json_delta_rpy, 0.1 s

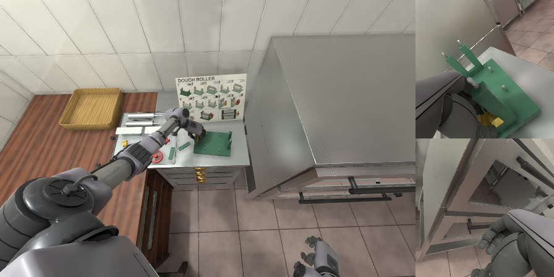R 391 -290 216, 0 0 -100, 100 0 0, 31, tips 15 24 124, 23 70 125, 5 70 125, -13 70 122, -33 71 110. L 489 402 60, 0 -2 -100, -59 80 -2, 18, tips 16 -31 124, 22 -65 126, 5 -64 125, -13 -76 121, -34 -77 110. Base. Head 43 63. Camera 206 43 939, 33 31 -89, 68 -73 0

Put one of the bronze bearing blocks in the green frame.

{"left": {"grip": 0.20, "thumb": {"thumb_x": 0.0, "thumb_y": 1.1, "thumb_z": 0.0}, "index": {"index_x": 0.0, "index_y": -1.1, "index_z": 0.0}, "middle": {"middle_x": 0.0, "middle_y": -1.0, "middle_z": 0.0}, "little": {"little_x": -0.3, "little_y": -1.3, "little_z": 0.3}}}
